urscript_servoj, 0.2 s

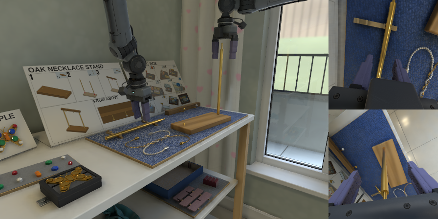R joints -40 20 -22 130 0 -86 -46, 167 -172 1095, 0 1 -100, -97 25 0, 94. L joints 24 30 -80 65 -33 -25 15, 311 178 864, 1 -15 -99, -100 -9 0, 42. Torso joints 781. Base. Camera -369 731 1108, 69 -69 -24, -71 -71 0
servoj([-0.6995, 0.3447, -0.3883, 2.2731, -0.0003, -1.4982, -0.8016]) # right
rq_move(0) # right
servoj([0.4247, 0.5166, -1.3947, 1.1279, -0.5737, -0.4427, 0.2679]) # left
rq_move(142) # left
set_torso([0.781])
set_base([0.000, 0.000, 0.0000])

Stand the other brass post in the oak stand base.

servoj([0.4270, 0.5163, -1.3974, 1.1274, -0.5760, -0.4408, 0.2624]) # left
set_base([0.000, 0.000, 0.0001])
